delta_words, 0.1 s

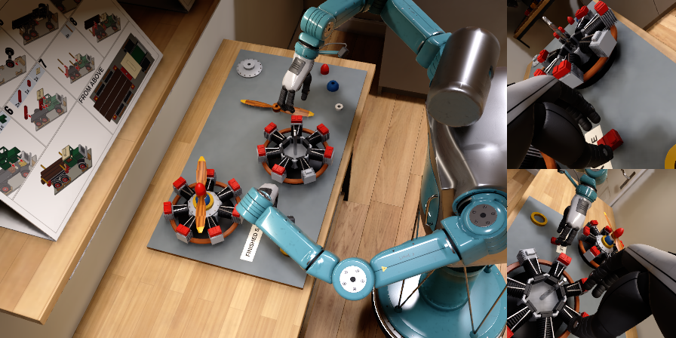R 31 1214 1106, 0 100 0, -68 0 -73, 40, tips 15 19 125, 21 74 125, 4 74 126. L -52 1373 855, 0 100 0, -15 0 -99, 32, tips 15 -23 125, 21 -70 126, 4 -70 126. Base. Camera 1427, -6 81 59, 100 7 0

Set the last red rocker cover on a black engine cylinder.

R right 0 close 1t500500500i500500500m500500500 L down 19 tipaway 0 close 2t500497500i500503500m500503500 B500500500
